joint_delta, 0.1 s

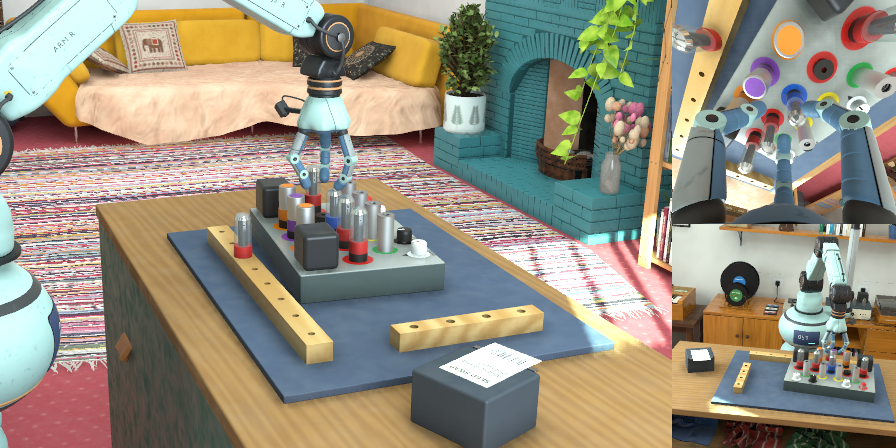R joints -11 39 75 -2 62 8, 582 114 165, -1 -2 -100, 100 8 -1, 47, tips 0 -31 147, 27 16 146, -27 16 147. Torso joints 311. Base. Camera -72 -1504 646, 37 88 -31, 92 -38 1

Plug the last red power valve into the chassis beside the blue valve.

R492423632500440505499t500499500m500500500
